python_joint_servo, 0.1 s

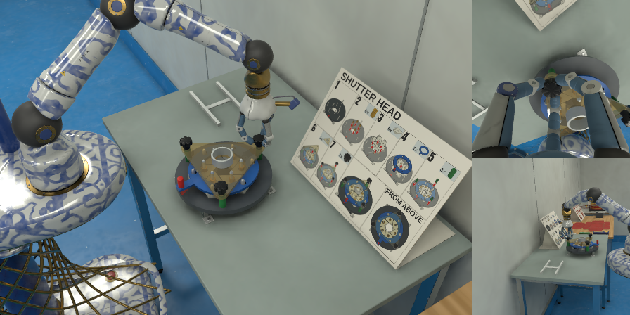R joints -21 46 -48 83 36 66 109, 587 -77 117, 1 0 -100, -78 -63 -1, 25, tips 0 -20 146, 20 5 146, -14 16 145. Torso joints 534. Base. Camera 278 -1025 994, 18 70 -69, 96 -29 -4
arm.servo_j([-0.368, 0.809, -0.835, 1.446, 0.631, 1.160, 1.894])
arm.gripper.move(0.025)
arm.move_thumb(0.000, -0.020, 0.146)
arm.move_index(0.020, 0.005, 0.146)
arm.move_middle(-0.014, 0.016, 0.145)
torso.move(0.534)
base.move(0.000, 0.000, 0.000)

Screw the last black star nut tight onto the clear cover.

arm.servo_j([-0.381, 0.817, -0.861, 1.445, 0.649, 1.171, 1.950])
arm.gripper.move(0.011)
arm.move_thumb(0.001, 0.004, 0.133)
arm.move_index(-0.018, 0.004, 0.125)
arm.move_middle(0.004, -0.018, 0.124)
